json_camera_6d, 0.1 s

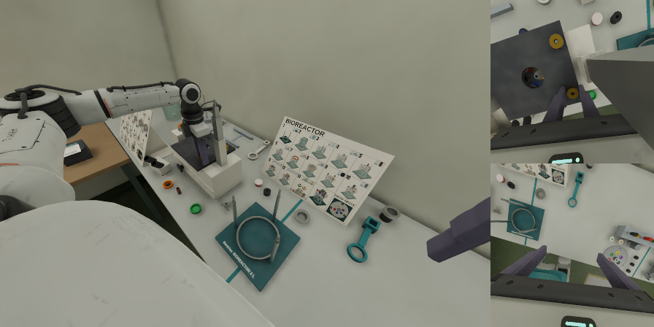R 287 128 163, 0 74 67, 81 40 -44, 128. L -169 -19 652, 0 74 67, 59 54 -60, 33. Base. Head 36 42. Camera 1364, 0 -74 -67
{"right": {"position": [0.287, 0.128, 0.163], "rotation": [0.589, -0.541, 0.600, 0.808, 0.395, -0.437], "gripper": 0.128}, "left": {"position": [-0.169, -0.019, 0.652], "rotation": [0.806, -0.398, 0.437, 0.591, 0.539, -0.600], "gripper": 0.033}, "base": [0.000, 0.000, 0.000], "head": [0.630, 0.734]}

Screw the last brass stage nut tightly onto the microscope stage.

{"right": {"position": [0.287, 0.127, 0.163], "rotation": [0.589, -0.542, 0.600, 0.808, 0.395, -0.437], "gripper": 0.128}, "left": {"position": [-0.169, -0.019, 0.653], "rotation": [0.496, -0.583, 0.643, 0.868, 0.331, -0.370], "gripper": 0.021}, "base": [0.000, 0.000, 0.000], "head": [0.629, 0.734]}
